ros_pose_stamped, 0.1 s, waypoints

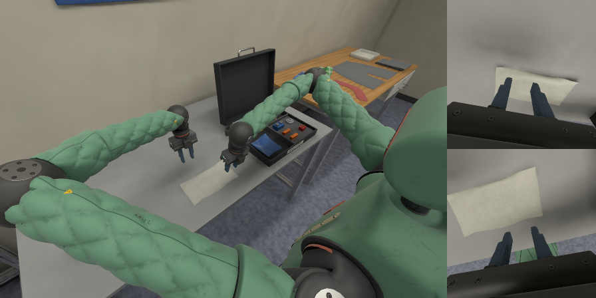R 552 -2 118, 15 0 -99, -4 -100 -1, 36. L 714 119 118, -18 -1 -98, -4 -100 2, 36. Base. Camera 144 409 772, 54 -48 -69, -64 -77 4
right_pose: {position: {x: 0.5517, y: -0.0021, z: 0.1178}, orientation: {x: -0.997, y: 0.021, z: -0.075, w: 0.002}}
right_gripper: {position: 0.0359}
left_pose: {position: {x: 0.7142, y: 0.1188, z: 0.1176}, orientation: {x: 0.996, y: -0.021, z: -0.088, w: 0.006}}
left_gripper: {position: 0.0358}
base: {forward: 0.0000, left: 0.0000, turn_left: 0.000}

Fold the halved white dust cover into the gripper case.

right_pose: {position: {x: 0.5501, y: 0.0096, z: 0.1177}, orientation: {x: -0.997, y: 0.037, z: -0.069, w: 0.001}}
left_pose: {position: {x: 0.7079, y: 0.1074, z: 0.1183}, orientation: {x: 0.995, y: -0.036, z: -0.088, w: 0.011}}
base: {forward: 0.0001, left: -0.0005, turn_left: 0.000}
